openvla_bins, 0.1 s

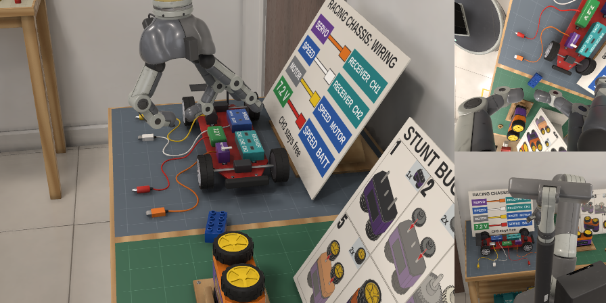R -73 -49 1047, 4 89 45, 88 -25 41, 17, tips 0 -23 157, 30 122 159, 0 17 158, -30 122 159. Camera 1456, 0 -87 -49

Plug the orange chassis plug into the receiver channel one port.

125 133 131 123 157 142 33 128 128 128 128 128 128 128 128 128 128 128 128
